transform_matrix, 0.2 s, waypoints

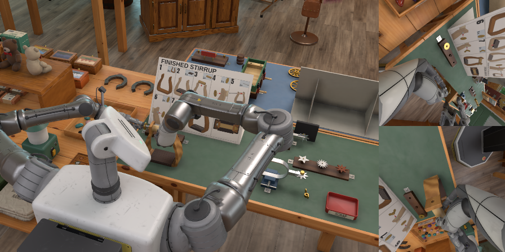R 615 93 159, 72 59 -36, -43 -3 -90, 7, tips 16 36 133, 17 69 134, 7 48 68, -11 47 60. L 615 182 154, 10 -99 2, -34 -2 94, 0, tips 17 -40 133, 18 -62 135, 7 -48 68, -11 -47 60. Base. Camera -523 -393 1183, 74 24 -63, 34 -94 3
right matrix: 0.547 -0.427 0.720 0.615 -0.805 -0.030 0.593 0.093 -0.232 -0.904 -0.360 0.159; gripper: 0.007; thumb: 0.016 0.036 0.133; index: 0.017 0.069 0.134; middle: 0.007 0.048 0.068; ring: -0.011 0.047 0.060
left matrix: 0.934 -0.341 0.104 0.615 0.104 -0.018 -0.994 0.182 0.341 0.940 0.018 0.154; gripper: 0.000; thumb: 0.017 -0.040 0.133; index: 0.018 -0.062 0.135; middle: 0.007 -0.048 0.068; ring: -0.011 -0.047 0.060
base: 0.000 0.000 0.000

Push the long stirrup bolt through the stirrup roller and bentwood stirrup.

right matrix: 0.547 -0.427 0.720 0.614 -0.805 -0.031 0.593 0.093 -0.232 -0.904 -0.361 0.159; gripper: 0.000; thumb: 0.014 0.074 0.114; index: 0.026 0.022 0.106
left matrix: 0.934 -0.342 0.105 0.615 0.105 -0.018 -0.994 0.178 0.341 0.940 0.019 0.154; thumb: 0.016 -0.078 0.113; index: 0.028 -0.016 0.103; middle: 0.007 -0.048 0.069
